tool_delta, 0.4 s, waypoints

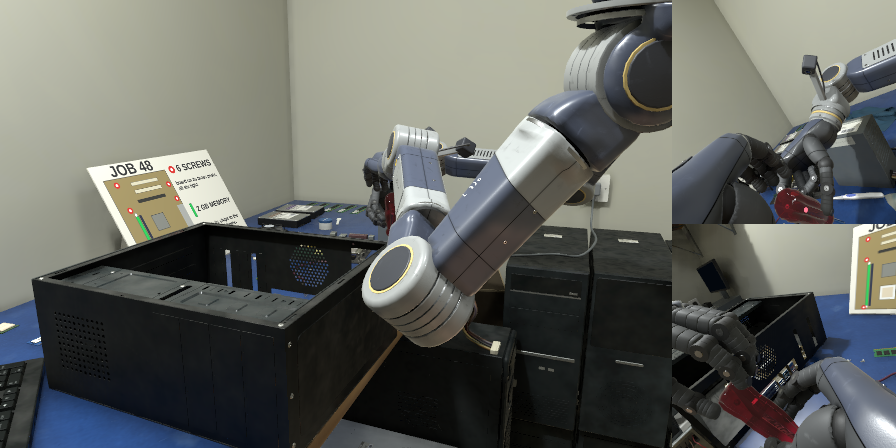R 110 247 1055, -1 53 -85, -100 0 1, 22, tips 15 28 124, 23 67 125, 6 64 125, -10 43 56, -22 42 51. L 112 192 1013, 2 84 55, 19 53 -82, 52, tips 15 -13 125, 21 -80 126, 4 -80 125, -13 -80 121, -28 -83 109. Base. Camera 411, 0 24 97, 100 2 0

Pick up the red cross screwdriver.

R500500500500500500485t503525491i499485495m500489496r500500500l501499501 L499501515501501499501t500500500i500500500m500500500r500500500l500500500 B500500500
